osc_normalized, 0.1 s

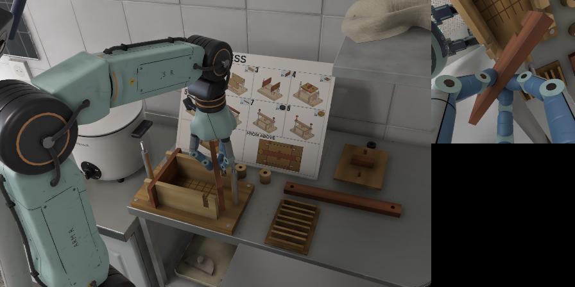R 317 -7 176, -3 -2 -100, 73 -68 -1, 6, tips 0 -15 146, 5 7 143, -6 7 143. Base. Camera -167 -479 774, 56 54 -63, 64 -76 -9

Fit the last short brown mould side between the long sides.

[0.023, 0.034, -0.003, 0.004, -0.008, -0.115, 0.86, 0.000, 0.000, 0.000, 0.000, 0.000, 0.000, 0.000, 0.000, 0.000, 0.000, 0.000, 0.000]
